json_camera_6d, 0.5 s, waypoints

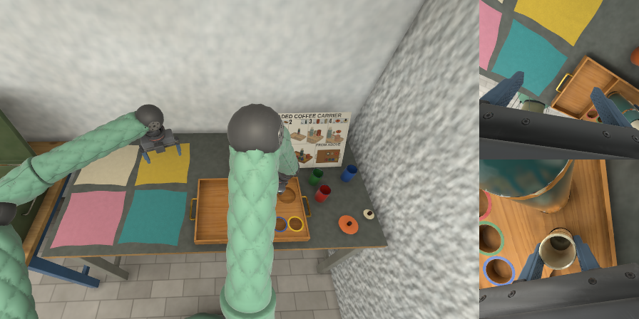R 136 148 1128, -29 57 77, -4 -81 58, 46. L -298 -14 947, -3 58 82, 94 -26 22, 110. Base. Camera 1902, 3 -58 -82
{"right": {"position": [0.136, 0.148, 1.128], "rotation": [-0.957, -0.132, -0.258, -0.044, -0.814, 0.579], "gripper": 0.046}, "left": {"position": [-0.298, -0.014, 0.947], "rotation": [-0.342, -0.773, 0.534, 0.939, -0.262, 0.223], "gripper": 0.110}, "base": [0.000, 0.000, 0.000]}

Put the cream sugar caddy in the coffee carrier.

{"right": {"position": [0.136, 0.156, 1.139], "rotation": [-0.957, -0.132, -0.259, -0.044, -0.814, 0.579], "gripper": 0.036}, "left": {"position": [-0.298, -0.014, 0.947], "rotation": [-0.342, -0.773, 0.534, 0.939, -0.262, 0.222], "gripper": 0.110}, "base": [0.000, 0.000, 0.000]}
